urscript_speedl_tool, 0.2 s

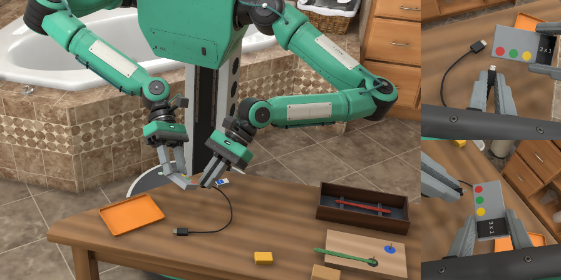R -55 785 1037, 28 59 -75, -65 -46 -61, 41. L 22 808 1026, -55 67 -50, -68 -1 73, 10. Camera 1695, 2 55 83, 100 -4 0

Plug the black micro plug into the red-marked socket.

speedl(in_tool([0.000, 0.000, 0.000, 0.00, 0.00, 0.00]), a=5) # right
rq_move(182) # right
speedl(in_tool([0.017, 0.016, 0.013, 0.00, -0.04, -0.01]), a=5) # left
rq_move(254) # left
